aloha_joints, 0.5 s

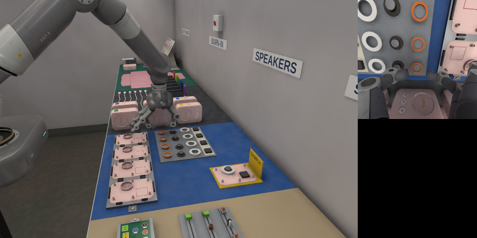R joints -21 44 12 93 -25 53 -152, 566 301 837, -2 0 -100, -100 6 2, 39, tips 0 -32 157, 30 124 158, 0 30 160, -30 125 157. Torso joints 730. Base. Camera 419 -644 1307, 22 89 -41, 97 -25 -2
[-0.374, 0.767, 0.215, 1.624, -0.436, 0.922, -2.654, 0.26, 0.000, -0.032, 0.157, 0.030, 0.124, 0.158, 0.000, 0.030, 0.160, -0.030, 0.125, 0.157, 0.730, 0.000, 0.000, 0.000]

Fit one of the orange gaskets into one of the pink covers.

[-0.376, 0.789, 0.212, 1.627, -0.434, 0.888, -2.635, 0.19, 0.000, -0.027, 0.156, 0.030, 0.123, 0.159, 0.000, 0.022, 0.158, -0.030, 0.122, 0.159, 0.730, 0.000, 0.000, 0.000]
